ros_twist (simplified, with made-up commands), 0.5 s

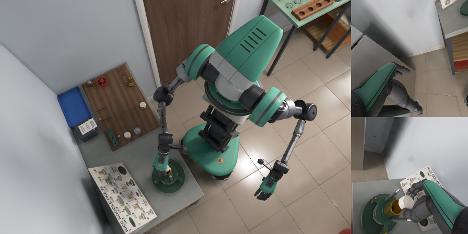R 522 -29 296, 0 -1 -100, 92 40 -1, 33, tips 15 22 124, 24 71 125, 6 70 125, -10 43 56, -22 42 51. L 226 442 120, -1 -1 -100, -98 -18 2, 96, tips 15 12 123, 21 -101 126, 4 -106 126, -13 -107 122, -28 -104 102. Base. Camera 629 234 1609, -26 -29 -92, -66 75 -5

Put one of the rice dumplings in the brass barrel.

right_twist: {linear: {x: 0.002, y: 0.005, z: -0.073}, angular: {x: -0.01, y: 0.01, z: 0.00}}
right_gripper: {position: 0.018}
right_thumb: {thumb_x: -0.002, thumb_y: -0.005, thumb_z: 0.000}
right_index: {index_x: 0.002, index_y: 0.003, index_z: 0.001}
right_middle: {middle_x: -0.002, middle_y: 0.003, middle_z: 0.002}
right_ring: {ring_x: 0.000, ring_y: 0.000, ring_z: 0.000}
right_little: {little_x: 0.001, little_y: -0.002, little_z: 0.002}
left_twist: {linear: {x: 0.000, y: 0.000, z: 0.000}, angular: {x: 0.00, y: 0.00, z: 0.00}}
left_gripper: {position: 0.096}
left_thumb: {thumb_x: 0.000, thumb_y: 0.000, thumb_z: 0.000}
left_index: {index_x: 0.000, index_y: 0.000, index_z: 0.000}
left_middle: {middle_x: 0.000, middle_y: 0.000, middle_z: 0.000}
left_ring: {ring_x: 0.000, ring_y: 0.000, ring_z: 0.000}
left_little: {little_x: 0.000, little_y: 0.000, little_z: 0.000}
cmd_vel: {linear: {x: 0.000, y: 0.000}, angular: {z: 0.000}}
